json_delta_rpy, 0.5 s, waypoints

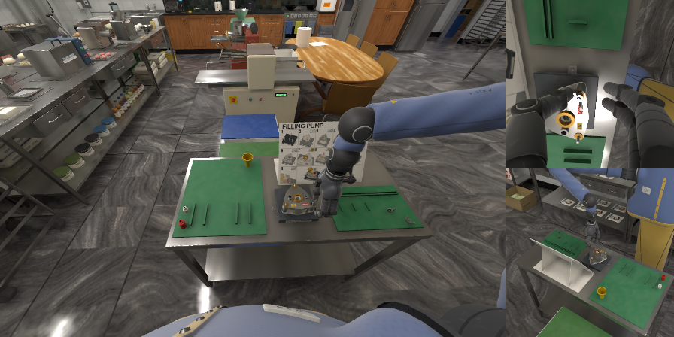R 508 -280 103, 0 1 -100, -100 -1 0, 49, tips 0 -39 178, 15 33 178, -15 33 178. Base. Camera 136 -10 718, 68 -2 -73, -3 -100 0

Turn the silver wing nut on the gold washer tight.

{"arm": {"position": {"x": -32.6, "y": 6.6, "z": 0.2}, "rotation": {"roll": -0.1, "pitch": 0.1, "yaw": -0.3}, "grip": 0.30, "thumb": {"thumb_x": 0.0, "thumb_y": 4.3, "thumb_z": -1.3}, "index": {"index_x": 0.0, "index_y": 0.5, "index_z": -0.2}, "middle": {"middle_x": 0.0, "middle_y": -0.3, "middle_z": -0.1}}, "base": {"forward": 0.2, "left": 0.5, "turn_left": 0.0}}
